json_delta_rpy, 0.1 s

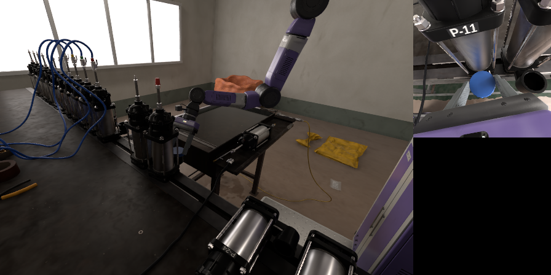R 601 445 78, -9 57 -82, 99 17 1, 67. Camera 32 948 527, 56 -70 -45, -77 -64 4

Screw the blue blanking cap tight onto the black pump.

{"arm": {"position": {"x": 0.4, "y": -0.4, "z": 0.0}, "rotation": {"roll": 0.1, "pitch": 0.1, "yaw": -8.8}, "grip": 0.59}}
